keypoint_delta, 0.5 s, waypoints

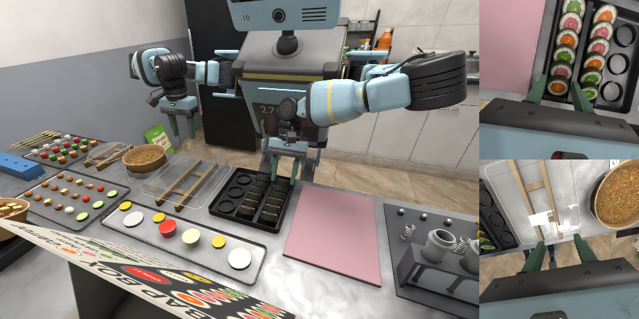R -198 320 669, 0 100 -1, -92 0 40, 56. L 114 431 552, -16 91 -39, -92 0 40, 48. Base. Camera 1273, -3 54 84, 100 5 0

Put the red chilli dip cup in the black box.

R497521424502500500501500499 L505475498496500501505500498 B500500500
